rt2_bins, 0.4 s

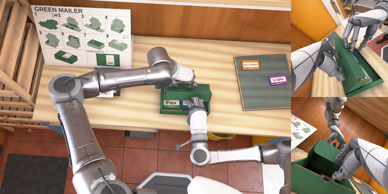R 503 -12 125, 79 12 -60, 60 -1 80, 38, tips 11 3 134, 24 55 136, 6 59 134, -11 58 133. L 573 25 129, -2 0 -100, -2 100 0, 18, tips 16 -26 122, 17 -74 124, 7 -47 81, -11 -44 71. Base. Camera 128 144 1246, 33 3 -94, 7 -100 -1

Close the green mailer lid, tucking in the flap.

0 123 128 121 129 129 128 158 128 128 128 128 127 128 128 128 128 128 128 128 124 128 124 128 125 129 211 128 128 128 128 128 128 128 128 128 128 128 128 128 128 128
